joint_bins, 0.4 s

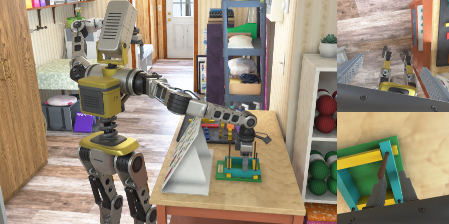R joints 88 131 -107 85 -87 71 22, 44 -671 60, 0 0 -100, -93 -36 0, 26. L joints 142 32 -110 95 -46 97 -123, 381 134 403, 0 0 -100, 0 -100 0, 110. Torso joints 465. Base. Camera -1282 -1118 797, 80 49 -34, 52 -86 -3

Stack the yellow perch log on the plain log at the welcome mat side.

115 131 179 157 129 167 101 78 127 129 127 132 127 125 129 255 133 128 128 128
